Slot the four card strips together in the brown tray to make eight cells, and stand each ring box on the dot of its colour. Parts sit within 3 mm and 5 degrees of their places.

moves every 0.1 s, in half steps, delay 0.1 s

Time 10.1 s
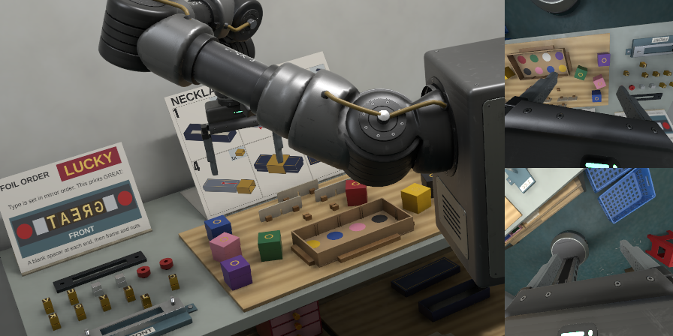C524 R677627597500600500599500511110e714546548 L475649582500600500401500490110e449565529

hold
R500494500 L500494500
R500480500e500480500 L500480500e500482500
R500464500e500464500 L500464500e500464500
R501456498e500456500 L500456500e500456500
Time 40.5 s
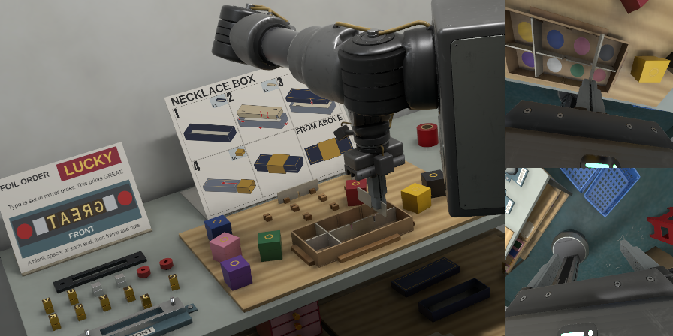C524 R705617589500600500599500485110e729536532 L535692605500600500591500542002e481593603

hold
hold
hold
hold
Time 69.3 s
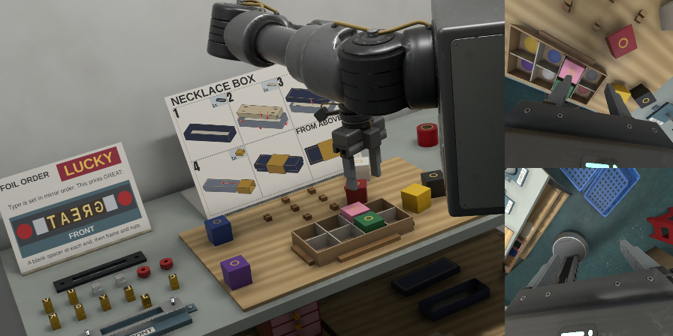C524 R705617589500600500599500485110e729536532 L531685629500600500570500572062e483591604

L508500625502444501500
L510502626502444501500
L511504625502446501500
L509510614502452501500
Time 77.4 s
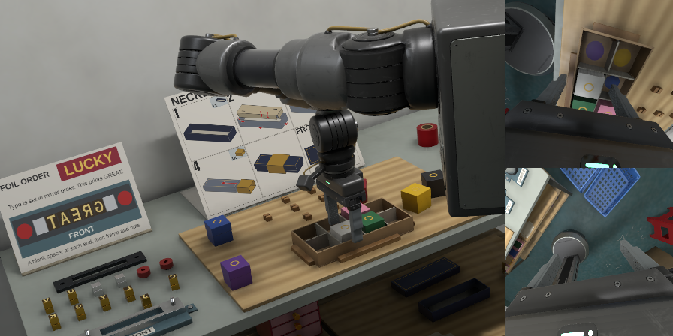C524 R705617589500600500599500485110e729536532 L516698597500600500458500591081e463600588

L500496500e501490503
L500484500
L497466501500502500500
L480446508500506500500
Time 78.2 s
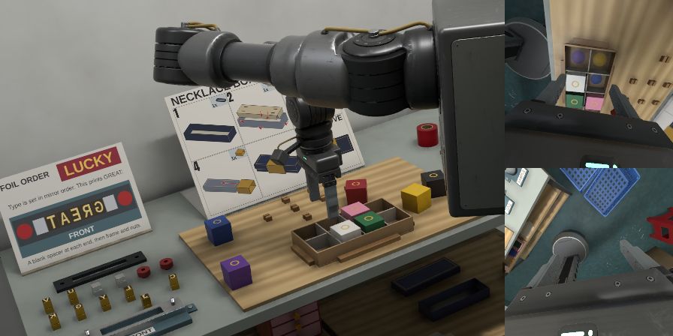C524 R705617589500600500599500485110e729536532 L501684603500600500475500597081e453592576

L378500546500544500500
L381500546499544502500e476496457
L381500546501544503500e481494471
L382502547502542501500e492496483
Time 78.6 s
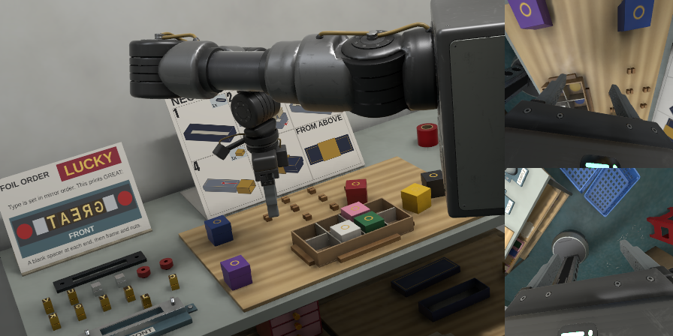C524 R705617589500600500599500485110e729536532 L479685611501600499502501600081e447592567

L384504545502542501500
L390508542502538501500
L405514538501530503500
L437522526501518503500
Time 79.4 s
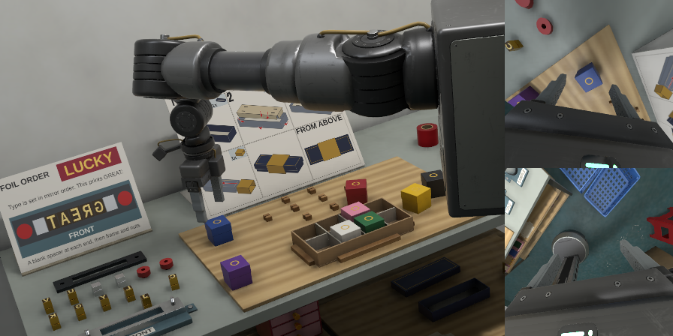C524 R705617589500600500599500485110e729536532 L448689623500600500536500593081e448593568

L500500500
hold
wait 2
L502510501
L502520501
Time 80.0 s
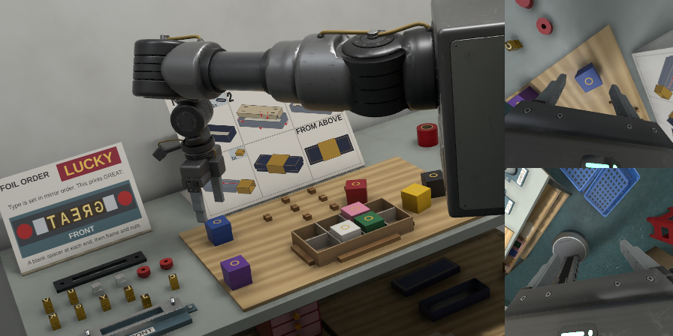C524 R705617589500600500599500485110e729536532 L448689623500600500536500593081e448593569

L502532501
L502538501
L500534500
L500522500
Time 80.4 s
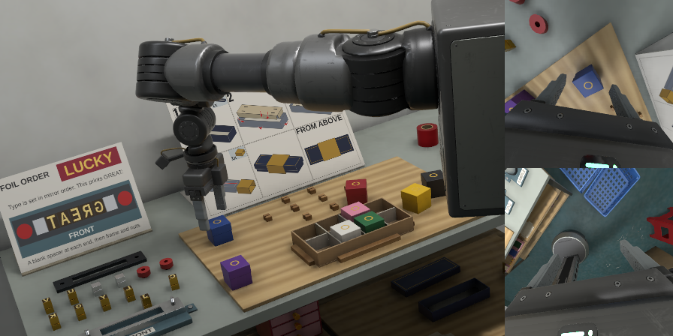C524 R705617589500600500599500485110e729536532 L449696624500600500536500593081e450596571

hold
L501502498
hold
hold
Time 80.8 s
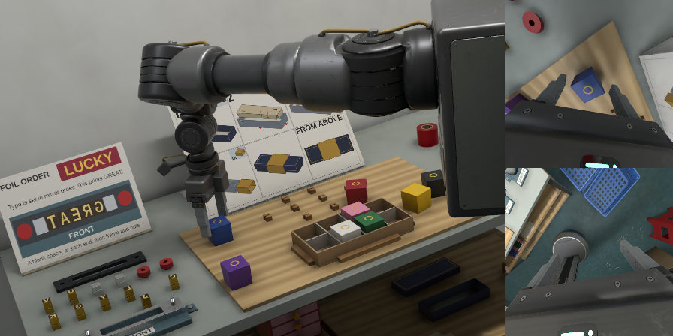C524 R705617589500600500599500485110e729536532 L449698623500600500536500593081e450597571

L500500500500500500481
hold
hold
hold
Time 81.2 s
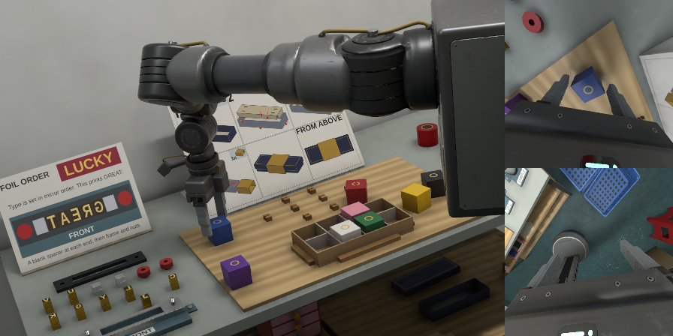C524 R705617589500600500599500485110e729536532 L449698624500600500536500593063e450597571

L500496500
L500484500
L500466500
L503438499
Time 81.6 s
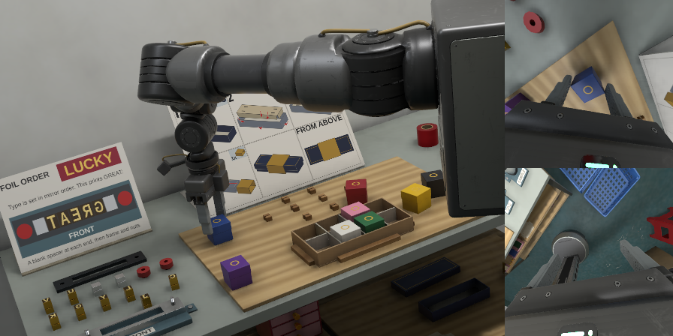C524 R705617589500600500599500485110e729536532 L449696624500600500536500593063e449595570

L511418498
L545424489e490468479
L585446480
L610474475
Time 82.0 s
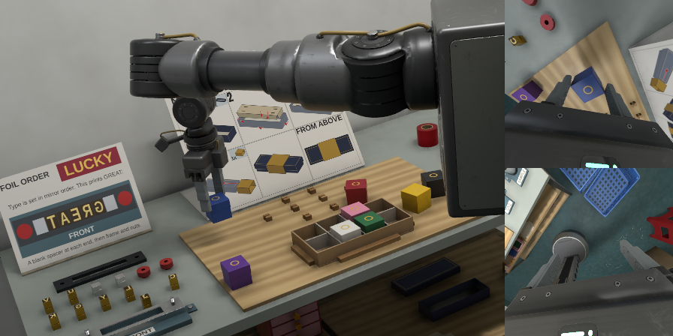C524 R705617589500600500599500485110e729536532 L455681622500600501536499593063e447590566

L619492473498498499500
L620500474
L621502473e519492537
L623502471e528488548
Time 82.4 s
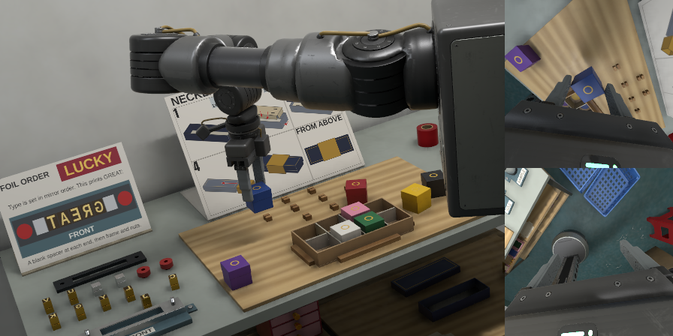C524 R705617589500600500599500485110e729536532 L480679616500600500535500594063e449589570

L619504473
L610512475
L591520479
L558526485
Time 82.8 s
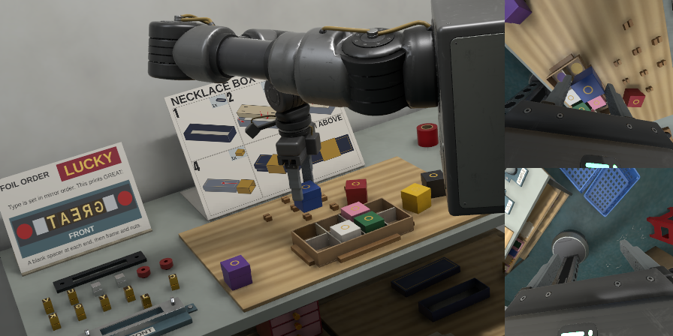C524 R705617589500600500599500485110e729536532 L503681611499600500535500594063e457589582

L529526493
L509516497501498498500
L503508499
L500502500
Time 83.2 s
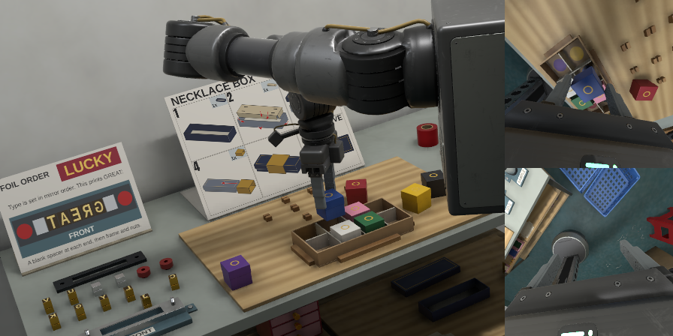C524 R705617589500600500599500485110e729536532 L509685609500600500535500594063e460591585

hold
hold
L500500500
hold
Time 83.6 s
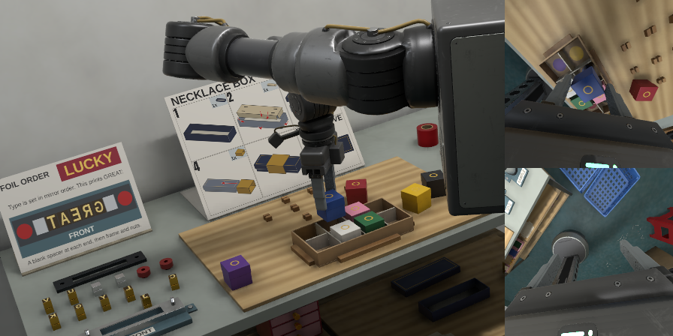C524 R705617589500600500599500485110e729536532 L509686609500600501535499594063e460591585

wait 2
L500514500
L502528501
L500544500
L500552500500498500500e509518511
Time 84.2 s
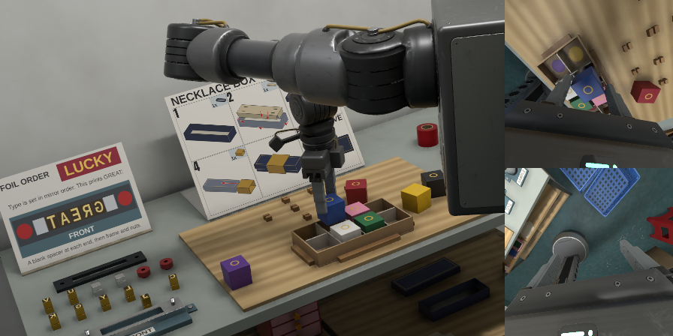C524 R705617589500600500599500485110e729536532 L509689610500600500535499594063e461594586

L500544500e512518511
L500526500500500500500
L500512500
hold
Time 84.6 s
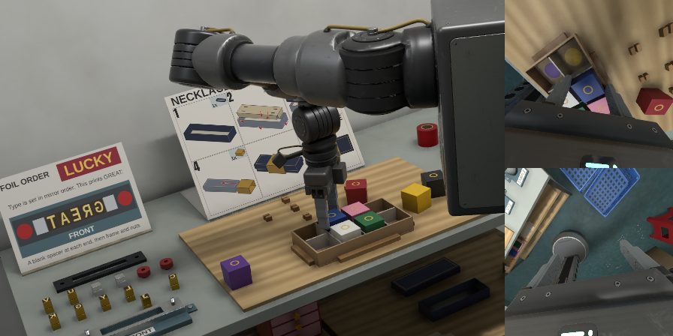C524 R705617589500600500599500485110e729536532 L509697610500600500534500594063e462597587

hold
hold
L500500500500500500512
hold
hold
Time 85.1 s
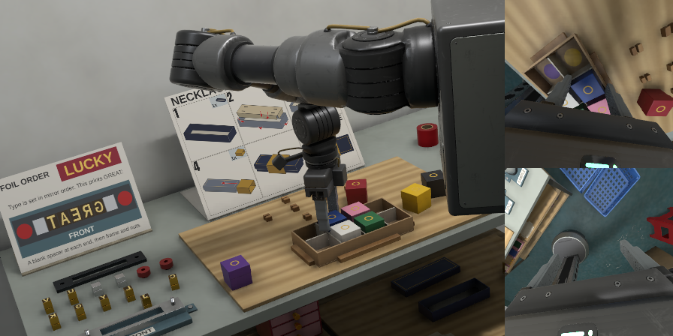C524 R705617589500600500599500485110e729536532 L509698610500600500534500594074e462597587

hold
L501498498
L501486498
L501468503
L507448514500498500500
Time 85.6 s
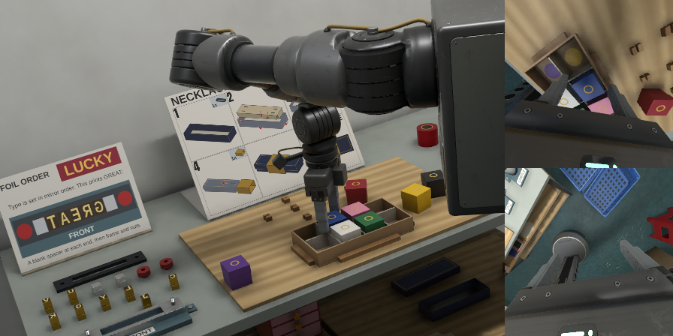C524 R705617589500600500599500485110e729536532 L509697609500600500534500594075e462596587

L515436532500494500500
L531450562500488500500
L544474589500484500500e562482555
L553492605500484500500e577488565
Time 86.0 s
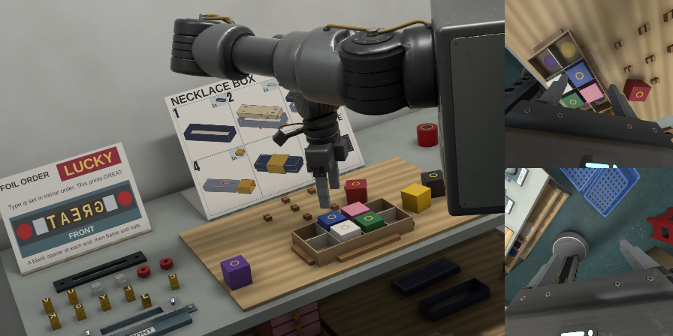C524 R705617588500600500599500485110e729536532 L514685619500600500528500596075e468590593

L552500606500484500500
L546508593500484500500
L537516578500486500500
L523520552
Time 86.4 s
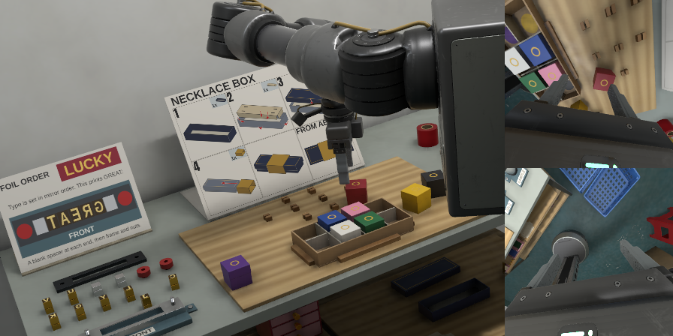C524 R705617589500600500599500485110e729536532 L523685638500600500518500598075e481590602

L511522527502498501500
L503514509
hold
hold
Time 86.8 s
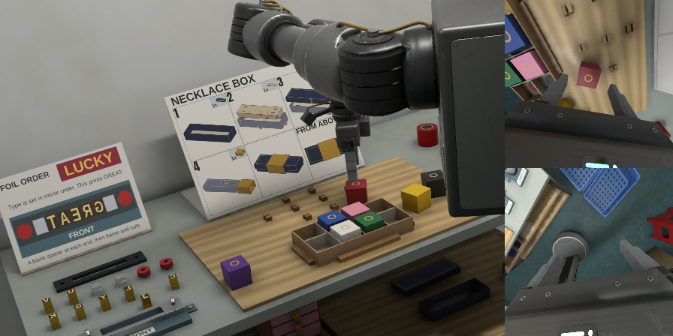C524 R705617589500600500599500485110e729536532 L527689645500600500515500599075e488593606

hold
L500500500
hold
hold
L500510500500498500487
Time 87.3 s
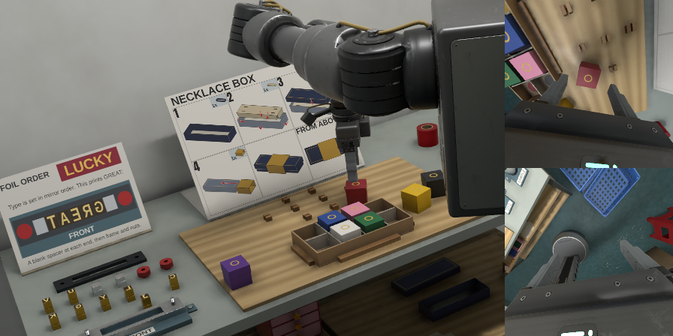C524 R705617589500600500599500485110e729536532 L527689645500600500515500599075e488593606

L501520498
L499532497
L499538497
L501534498500498500500
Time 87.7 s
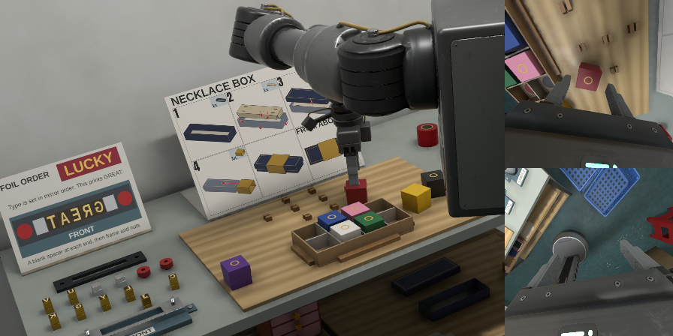C524 R705617589500600500599500485110e729536532 L527694645500600500514500599062e489597607

L500520500
L500510500
hold
hold
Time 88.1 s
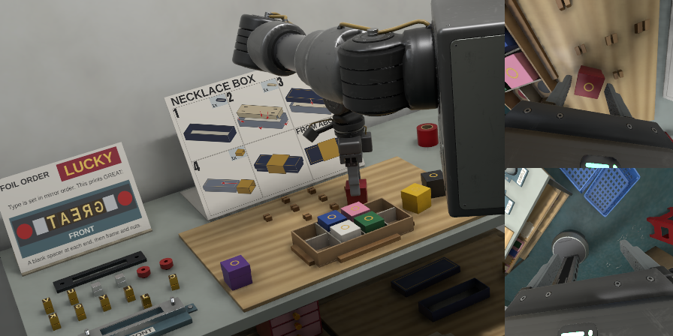C524 R705617589500600500599500485110e729536532 L527698645500600500513500599062e490599607

hold
L500500500500500500481
hold
hold
hold
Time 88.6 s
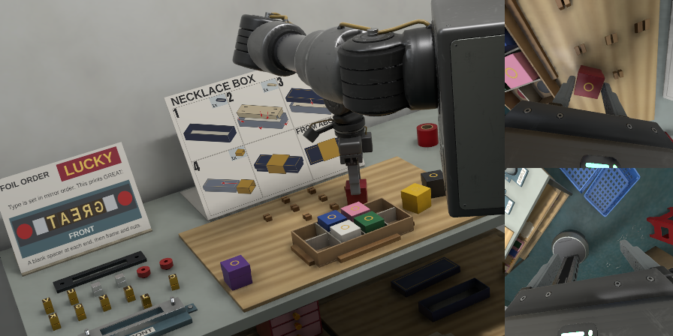C524 R705617589500600500599500485110e729536532 L527698645500600500513500599045e490599607

L498490499
L498476499
L501450498e490464493
L502422497e489450495
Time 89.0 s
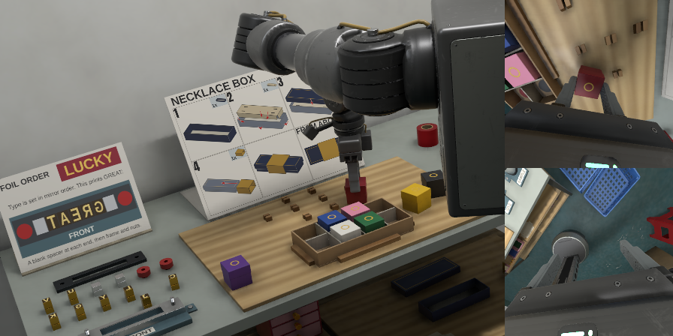C524 R705617589500600500599500485110e729536532 L527695645500600500513500599045e488596606

L512416472500488500500e479450488
L528436432500468500500e474456485
L539466398500454500500e480468487
L544486387498448499500e488486492
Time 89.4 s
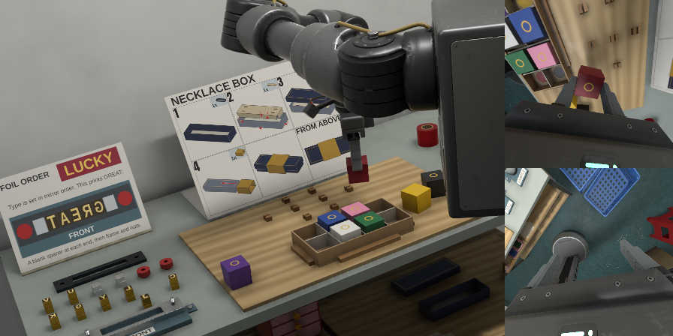C524 R705617589500600500599500485110e729536532 L530681638500600501503499600045e485588604

L543504385498448499500e498504499
L541516395498452499500
L534522417498464499500
L521528447498478499500
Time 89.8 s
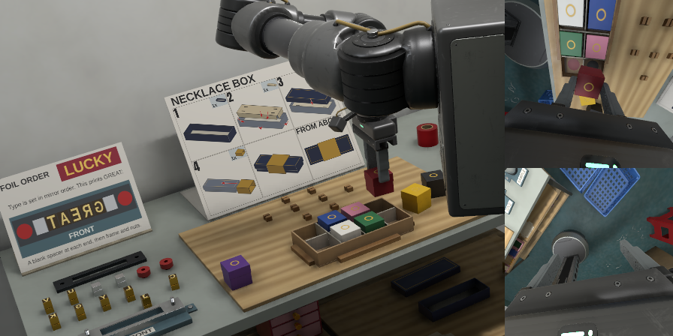C524 R705617589500600500599500485110e729536532 L539681613500600501464499593045e485589604

L510526473
L504516491
L501508498
hold
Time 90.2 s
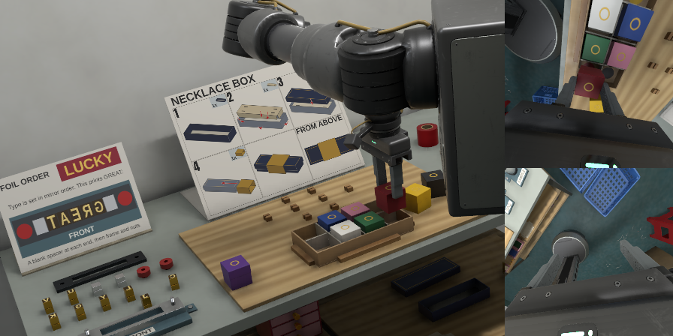C524 R705617589500600500599500485110e729536532 L541685608500600501458500591045e486592605

hold
hold
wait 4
L498512499
L498528499499498502500
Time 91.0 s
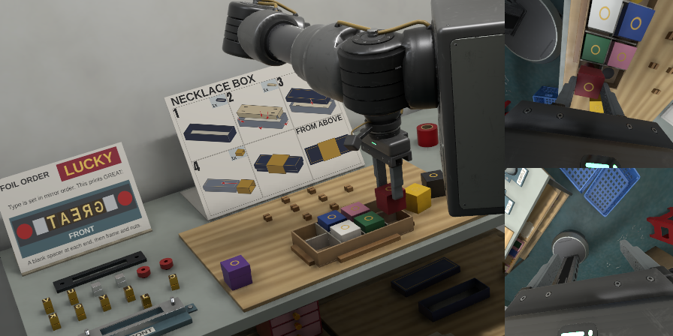C524 R705617589500600500599500485110e729536532 L541686608500600500459500591045e486592605

L498544499
L500552500
L501544498
L498528499
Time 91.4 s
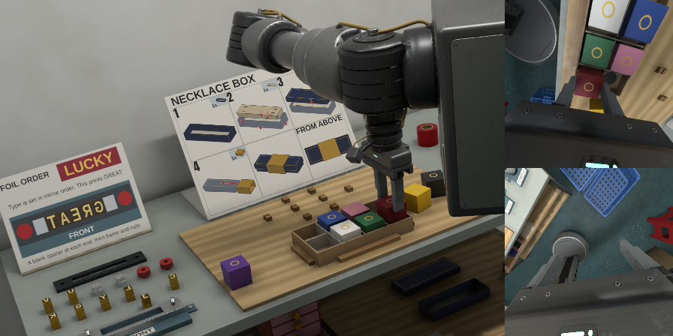C524 R705617589500600500599500485110e729536532 L541695608500600500458500591045e487599606

L500512500
hold
hold
L500500500
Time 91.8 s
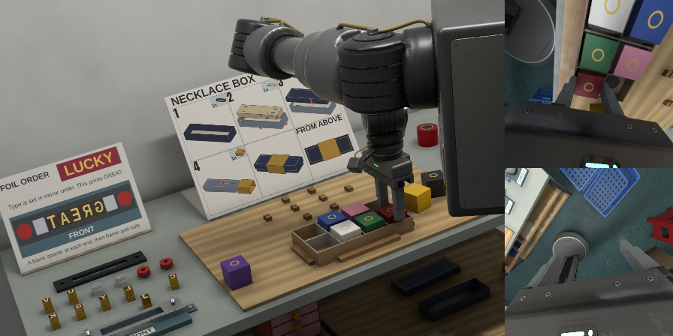C524 R705617589500600500599500485110e729536532 L541698608500600500458500591045e487601606

L500500500501500498536
hold
L500500500500500500500
hold
hold
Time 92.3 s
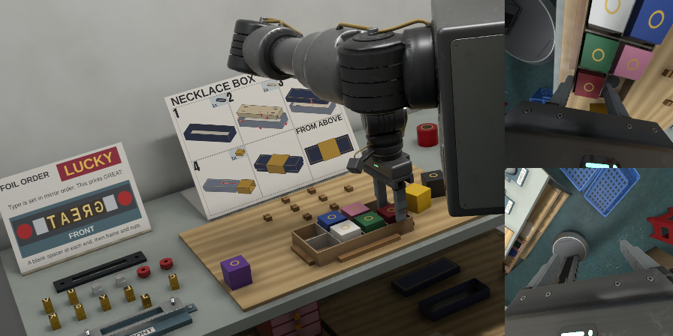C524 R705617589500600500599500485110e729536532 L541698608500600500458500591070e487601606

hold
L500498500
L498484499
L502466501
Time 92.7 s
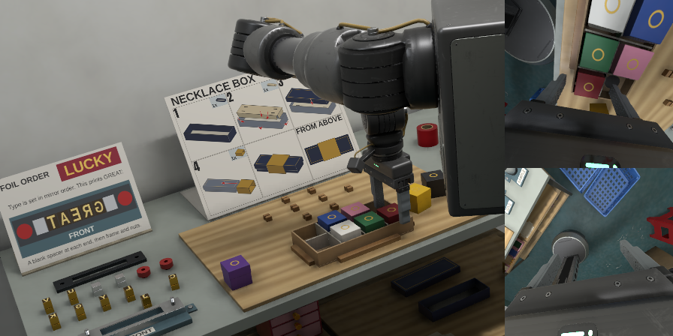C524 R705617589500600500599500485110e729536532 L541698608500600500458500591081e487601606

Re498500499 L515444517500494500500e512456508
L531436537500486500500e526448515
L553452564500476500500
L572478586500468500500
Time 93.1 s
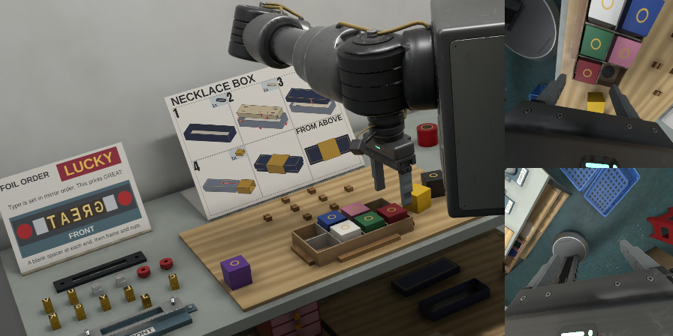C524 R705617589500600500599500485110e729536532 L545686613500600500452500587081e492591608

L581496599500464500500
L582502597500462500500e599494532
L574508587500466500500e600486526
L562514577502472501500
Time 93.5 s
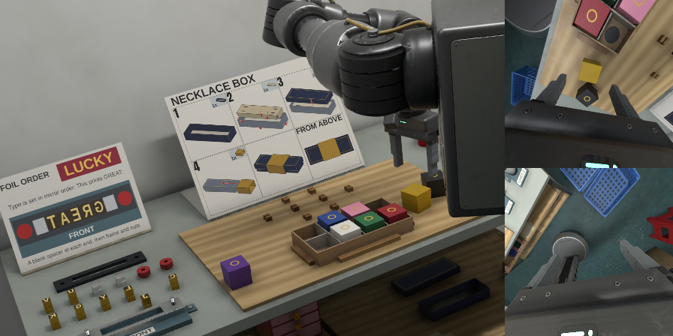C524 R705617589500600500599500485110e729536532 L560685630500600499433500574081e507591613

L541520554503482499500
L522524529
L507516512
L501506503500500500500
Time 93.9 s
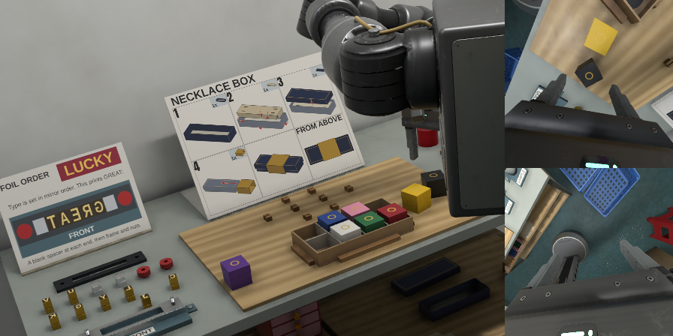C524 R706617589500600500599500485110e729536532 L570688642500600500423500564081e521593616

hold
hold
hold
hold
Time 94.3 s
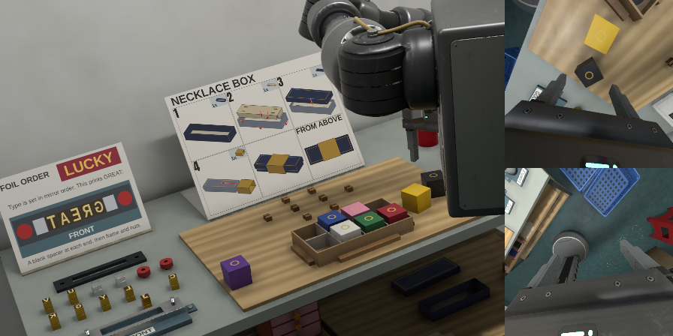C524 R705617589500600500599500485110e729536532 L570689642500600500423500564081e522593616

hold
L498510499
L498520499
L500532500
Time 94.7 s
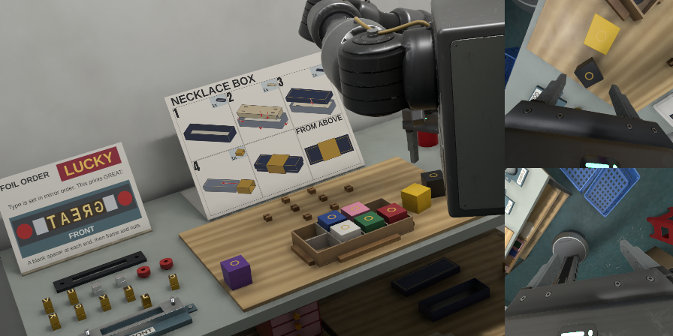C524 R705617589500600500599500485110e729536532 L570691642500600500423500564081e522595616

L500538500
L501534498
L501522498
L500510500
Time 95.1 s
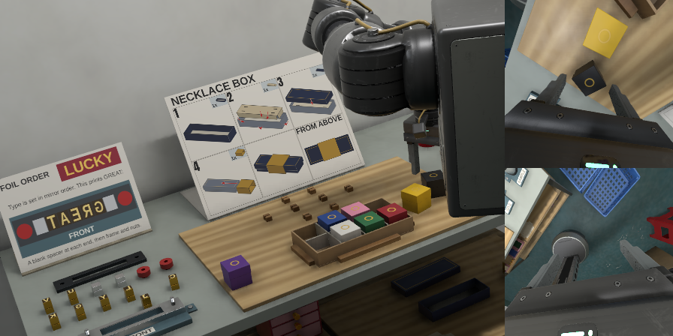C524 R705617589500600500599500485110e729536532 L570698642500600500423500564081e523599616

hold
hold
hold
L500500500500498500481
hold
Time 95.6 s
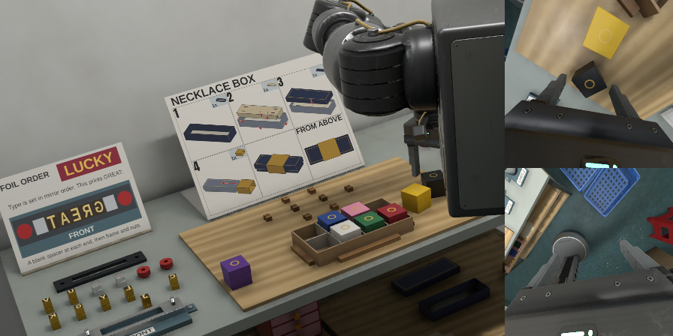C524 R705617589500600500599500485110e729536532 L570698642500600500423500564081e523600616

hold
hold
L500490500
L500476500
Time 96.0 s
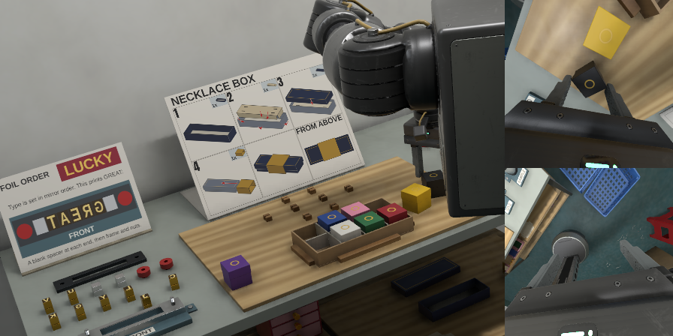C524 R705617589500600500599500485110e729536532 L570698642500600500423500563063e523599616

L498450499
L495422497e483442501
L473416482500492500500
L436436460500482500500
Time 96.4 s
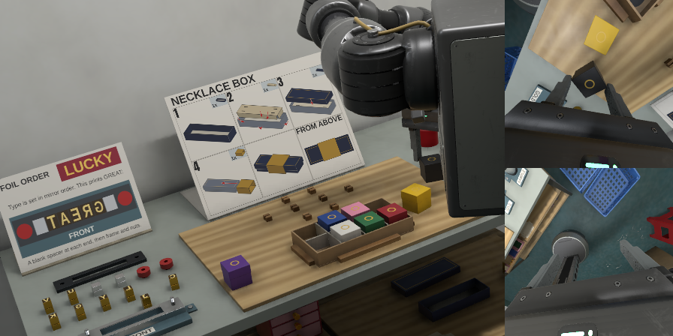C524 R705617589500600500599500485110e728536532 L568684641500600500421500562063e518590616

L407466441500474500500
L392488435500470500500
L393502434500470500500e390502460
L404514439497474501500e404502460
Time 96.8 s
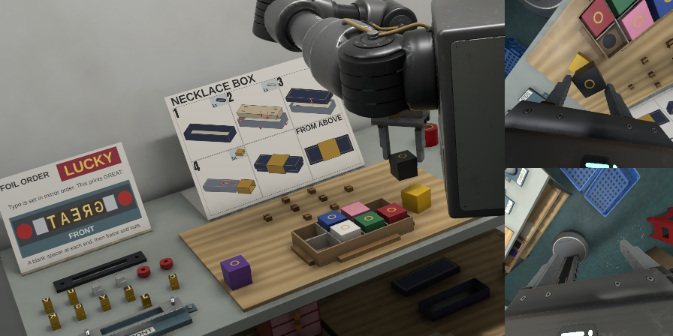C524 R705617589500600500599500485110e728536532 L547680629500600501410500545063e494587609

L428522452497480501500e428512467
L457528471500488500500e457516478
L478526486e481516489
L492514497499498502500e494512498
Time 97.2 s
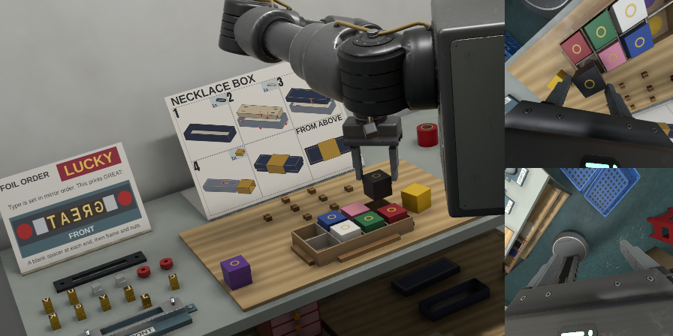C524 R705617589500600500599500485110e729536532 L536685622500600501407500536063e484590604

L498506499e499504502
L501502498
hold
hold
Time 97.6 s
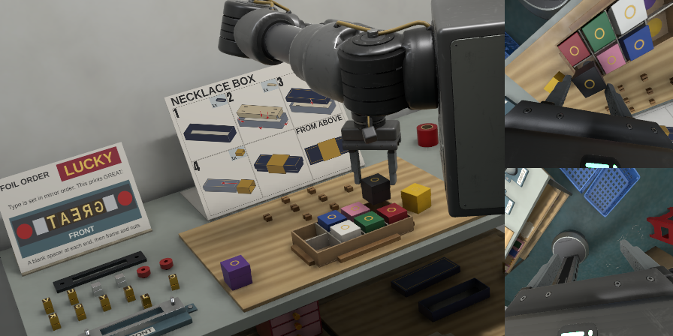C524 R705617589500600500599500485110e729536532 L536686621499600500406499535063e484591604

hold
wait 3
L500512500
L501528503
L499544502
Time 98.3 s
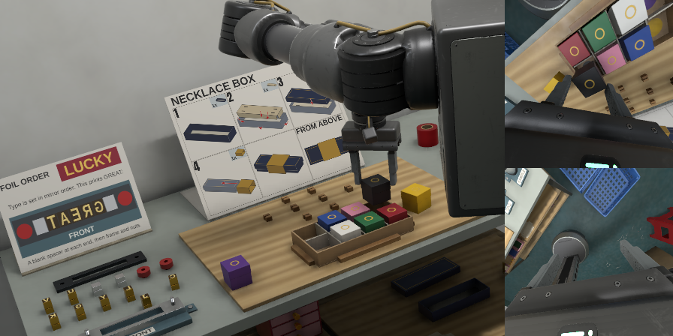C524 R705617589500600500599500485110e729536532 L536687621499600500406499535063e485593605

L500552500
L500544500
L501528498
L500512500
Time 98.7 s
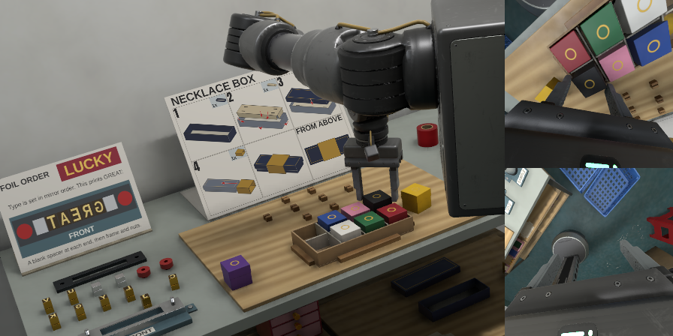C524 R705617589500600500599500485110e729536532 L536697622499600500406499535063e486599605

hold
hold
hold
L500500500501500498512
hold
